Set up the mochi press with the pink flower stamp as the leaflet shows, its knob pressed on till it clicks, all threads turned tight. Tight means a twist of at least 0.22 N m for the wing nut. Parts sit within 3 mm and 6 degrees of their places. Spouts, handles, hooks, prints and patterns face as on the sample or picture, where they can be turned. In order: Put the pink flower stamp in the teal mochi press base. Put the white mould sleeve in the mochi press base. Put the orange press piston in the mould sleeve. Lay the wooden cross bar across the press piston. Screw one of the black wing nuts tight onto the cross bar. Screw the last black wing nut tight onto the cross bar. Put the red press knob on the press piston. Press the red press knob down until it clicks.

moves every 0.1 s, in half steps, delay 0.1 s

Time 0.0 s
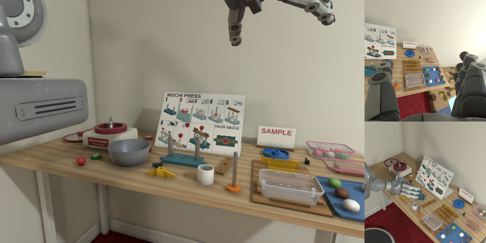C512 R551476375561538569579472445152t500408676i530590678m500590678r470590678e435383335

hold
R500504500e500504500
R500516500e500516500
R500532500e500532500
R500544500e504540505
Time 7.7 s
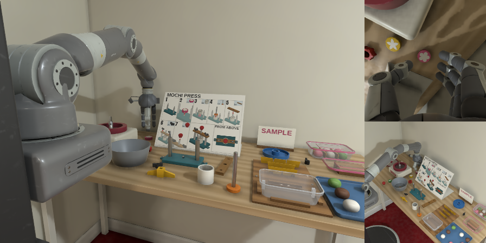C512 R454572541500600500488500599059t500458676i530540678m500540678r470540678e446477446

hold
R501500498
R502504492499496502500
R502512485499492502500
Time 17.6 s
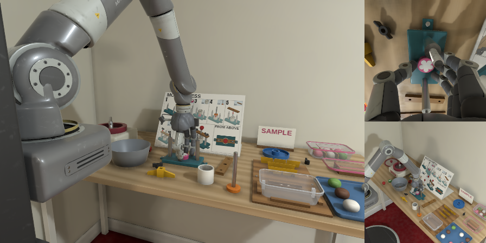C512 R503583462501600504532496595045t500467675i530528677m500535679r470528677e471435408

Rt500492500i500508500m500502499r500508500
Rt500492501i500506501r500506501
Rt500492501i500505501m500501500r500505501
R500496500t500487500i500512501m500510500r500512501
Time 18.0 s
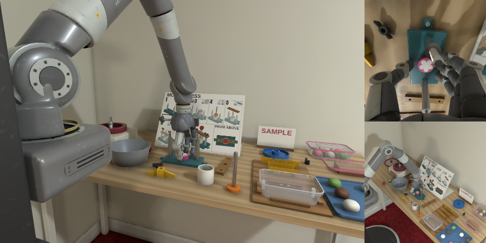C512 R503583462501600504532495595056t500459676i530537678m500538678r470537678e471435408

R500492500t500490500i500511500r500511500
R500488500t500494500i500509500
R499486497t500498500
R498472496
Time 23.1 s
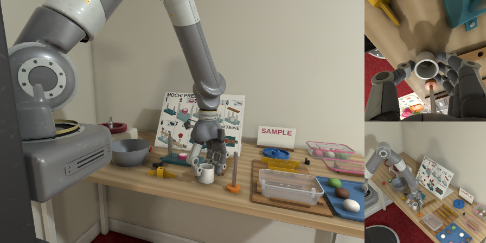C512 R522581420500600501574499567050t500465675i530531677m500538679r470531677e477428392

R474452529505494496500
R461446542506492494500
R450448554507490492500t500509498i500498500m500487498r500499500
R442452564507486492500
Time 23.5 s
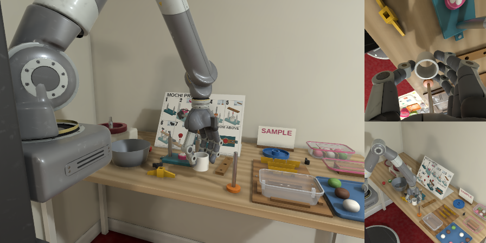C512 R516571426504600504572495569050t500465676i530528677m500538679r470528677e468422389

R438456570507484492500
R442462575506484494500
R452472578502482497500
R466484582498482499500
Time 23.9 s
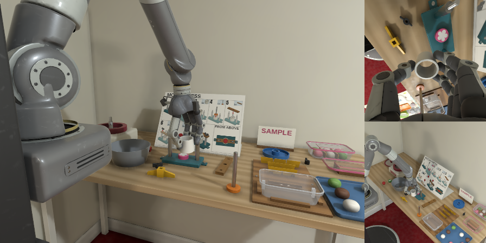C512 R503561442509599510563487577049t500465676i530526677m500538679r470528677e456417387

R485506577494482503500
R502526564491482508500
R518544545491486511500
R523550527493490508500
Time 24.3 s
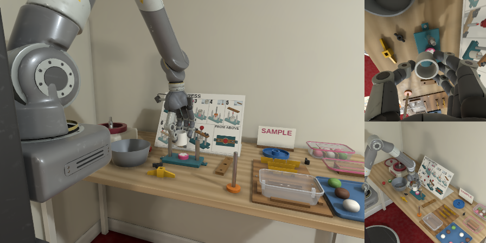C512 R499562458506600506552492585049t500465676i530526677m500538679r470528677e457422397

R516544512495494504500
R507530504
R502514501
hold
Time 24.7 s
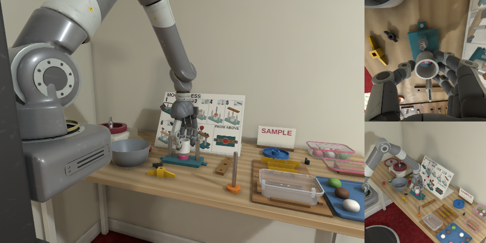C512 R503572462501600502547498588049t500465676i530526677m500538679r470528677e464430405

hold
hold
R501502498
R501506498503500499500
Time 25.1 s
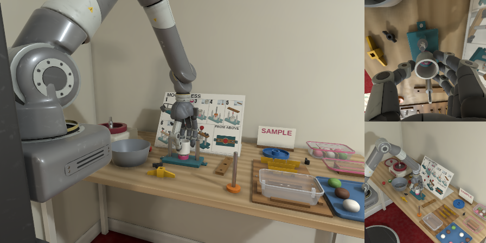C512 R503572462502600502548497588049t500465676i530526677m500538679r470528677e465430405

R500508500
R498510499t500508498m500486497r500499500
R498510499
R500510500
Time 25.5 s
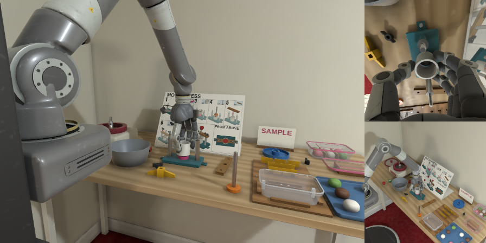C512 R502574462502600503548496588049t500465676i530526677m500538679r470527677e465430406

R500512500
R500512500
R500510500
R501510498
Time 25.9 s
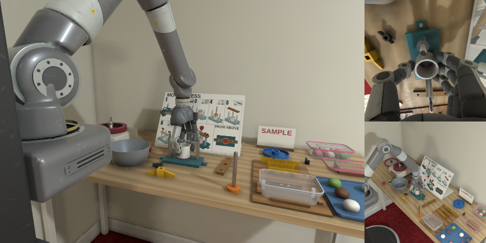C512 R503577462502600503548496588049t500465676i530526677m500538679r470527677e466432407

R501508498
R500506500
hold
hold
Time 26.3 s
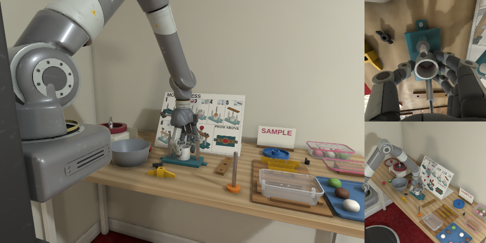C512 R503578462502600503548496588049t500465676i530526677m500538679r470527677e467432408

hold
Rt500504499m500493499
R500498500t500499500m500501500
R500494500t500498500i500502500m500502500r500502500
R501486498t500497500i500504500m500503500r500504500
R504474498501502498500t500496500i500505500m500503500r500505500
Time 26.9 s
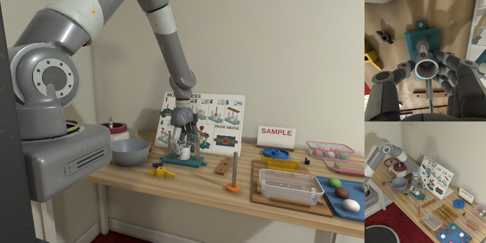C512 R503577462502600503548496588053t500464676i530527677m500540679r470527677e466432408

R507458495502504497500t500491500i500513500m500507499r500512500
R515444490505508496500t500487500i500518501m500512499r500518501
R526434483508514493500i500516501m500508499
R541434469512522491500m500503500
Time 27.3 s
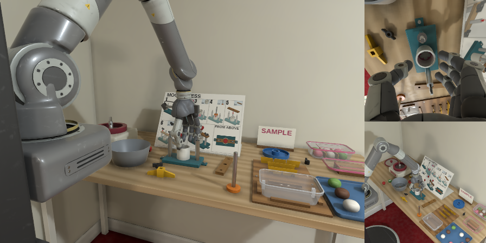C512 R505567460505600506552492585070t500455676i530541678m500548678r470541678e463427402

R549440455515530490500m500499500
R553450441516538493500i500502500r500502500
R554460432515542495500
R552470422514544496500
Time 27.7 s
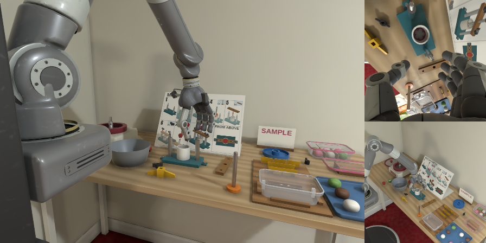C512 R517555449514598515570479568076t500450676i530548678m500549678r470548678e458419389

R547474416513546501500
R544478412513546505500
R545480411512546507500
R544482412512546512500
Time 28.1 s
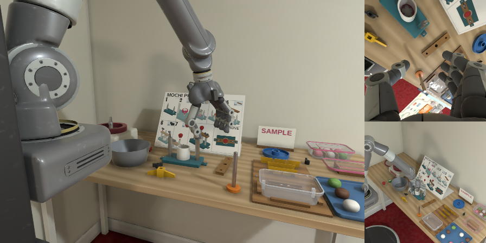C512 R527549431519596520589475537076t500450676i530548678m500549678r470548678e456415378

R541484413512546516500
R541486417512544519500
R538490423513542521500
R533498436513534521500
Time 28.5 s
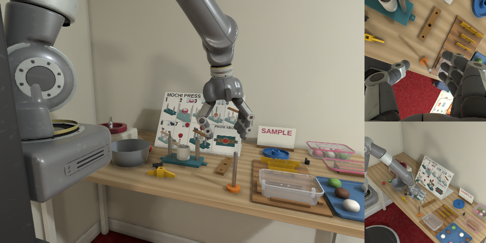C512 R536545412514596524599485501076t500450676i530548678m500549678r470548678e457413370

R527502449510526519500
R519506467508518514500
R511508481504512509500
R505504491
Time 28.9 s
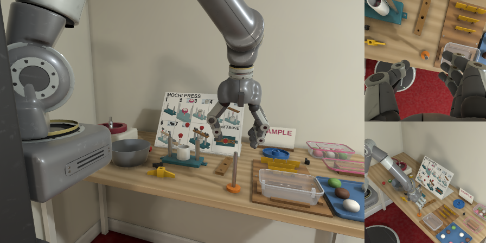C512 R541546402506596529598499482076t500450676i530548678m500549678r470548678e463415369

hold
hold
R499508502t500508500i500492500m500492500r500492500
R501518503t500512500i500488500m500488500r500488500
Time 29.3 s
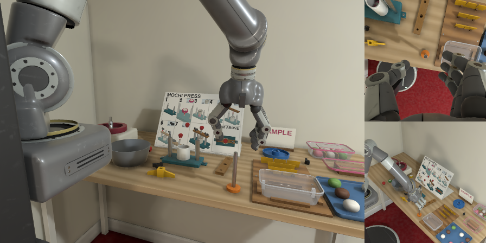C512 R542547402506596529598500481076t500450676i530548678m500549678r470548678e464415369

R502532508t500512500i500488500m500488500r500488500
R503540511t500512500i500488500m500488500r500488500
R502546513t500512500i500487500m500488500r500488500
R504544514t500501500i500499500m500499500r500499500
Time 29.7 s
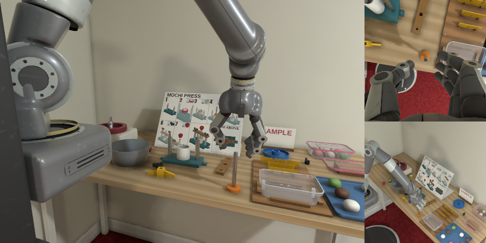C512 R542554404506596528598500481049t500463676i530534678m500535678r470534678e469418372

R503536511t500505499i500497499m500498499r500498499
R501524505t500504500i500496500m500496500r500497500
R501514503m500495500
R499508502t500505500m500496500
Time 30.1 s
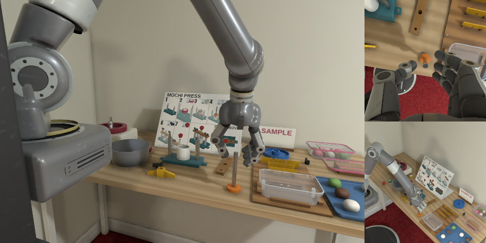C512 R543561406505596528598500481039t500468676i530529678m500530678r470530678e474421374

Rt500502500i500499500m500499500r500499500
Rt500506498i500497499m500497499r500497499
R500500500t500502500i500499500m500499500r500499500
Rt500505499i500497499m500497500r500497500
Rt500501501i500497500
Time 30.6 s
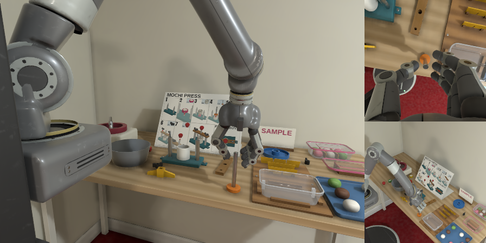C512 R543562406506596529598500481030t500473675i530525678m500527678r470526678e475421375

Rt500503501i500495500m500496500r500496500
Rt500503501m500495500r500496500
Rt500504500i500495500r500496500
Rt500505500i500495500m500495500r500496500
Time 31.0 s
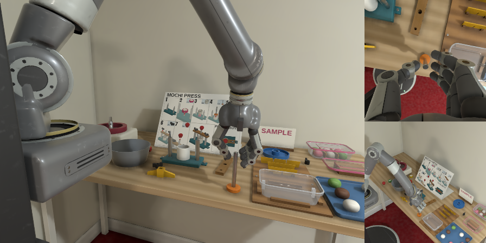C512 R543562406506596529598500481024t500476676i530521678m500523678r470523678e475421375

Rt500505500i500495500m500495500r500496500
Rt500505500i500495500m500495500r500496500
Rt500505500i500495500m500495500r500496500
Rt500505500i500495500m500495500r500496500
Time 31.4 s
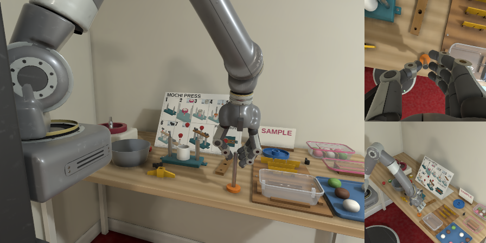C512 R543562406506596529598500481014t500481676i530516678m500518678r470519678e475421375

Rt500502500i500495500m500499500r500496500
Rt500499500i500495500r500496500
Ri500495500m500500499r500495500
hold
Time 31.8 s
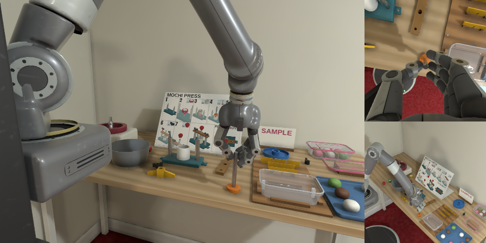C512 R543562406506596529598500481011t500483676i530510678m500517679r470514678e475421375

Rr500495500
Rt500501500r500495500
Rt500503499m500499500r500500499
Rt500506498i500498499m500497499r500500499
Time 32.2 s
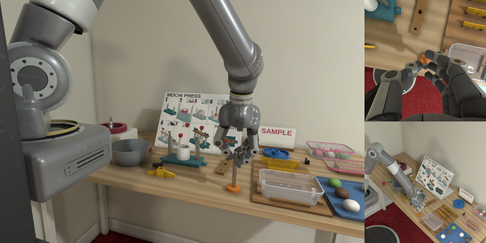C512 R543562406506596529598500481012t500482676i530507678m500517678r470509678e475421375

Rt500509497i500496499m500496499r500499499
R500498500i500497498
R500496500i500497499m500494499
R499492502m500493498
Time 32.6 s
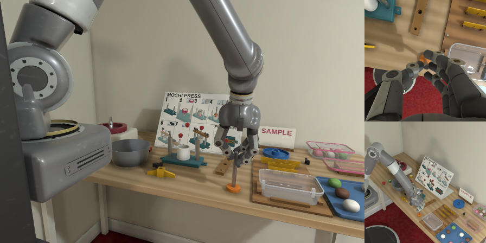C512 R543562406506596528598500481009t500485675i530504677m500517678r470508677e475421375

R494484506t500505498m500492497r500499500
R488476512i500499500m500491497
R482470519
R474466529
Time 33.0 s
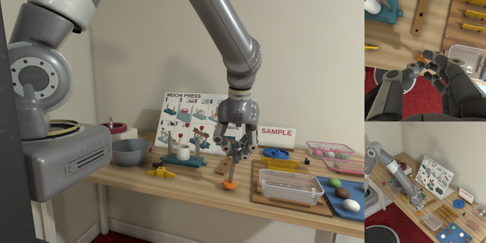C512 R542559407506596529598500481008t500486675i530502677m500518679r470507677e472420374

R462464541498500499500
R455462550
R446464561498500499500
R442468568498500499500
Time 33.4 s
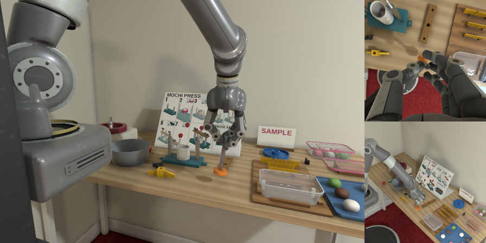C512 R534551416507596528598499481008t500486675i530502677m500518679r470507677e462416374

R440472571498502499500
R439474573498502499500
R441476574499500497500
R444476576500500496500
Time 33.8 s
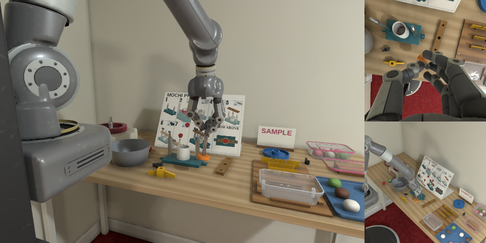C512 R521544431508596526598497480008t500486675i530502677m500518679r470507677e452413373

R448480578500500496500
R452486578500500496500
R459494571500500496500
R466500561501500494500
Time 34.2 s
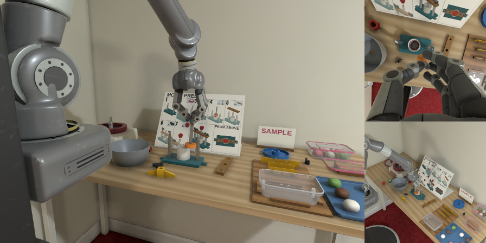C512 R509540448512596526598493480008t500486675i530502676m500518679r470506677e447412375

R475504548
R481508537502500497500
R488510525
R492510514
